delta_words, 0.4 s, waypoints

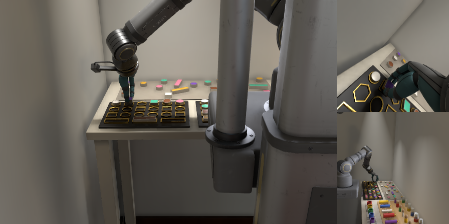R -131 397 976, -1 100 1, 5 -1 100, 19, tips 12 23 105, 18 53 106, 4 54 105. Base. Camera 430, -1 42 91, 100 2 0

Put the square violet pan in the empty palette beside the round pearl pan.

R down 7 tipaway 0 open 3t501498500i500502500m500501500 B500500500
